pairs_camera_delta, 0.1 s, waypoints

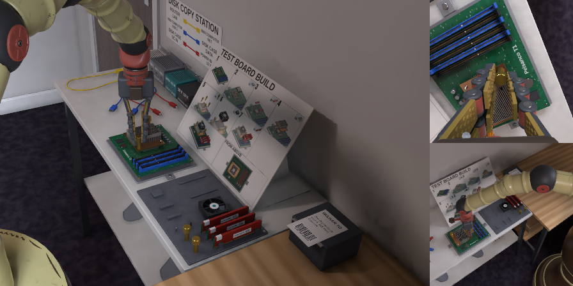R -213 -29 1396, -5 84 54, -99 2 -12, 15. Camera 830, 4 -83 -55

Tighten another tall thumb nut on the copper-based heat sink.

position x=+1 y=-1 z=+0 rotation rx=+0.4 ry=-0.4 rz=-0.4 grip=+7
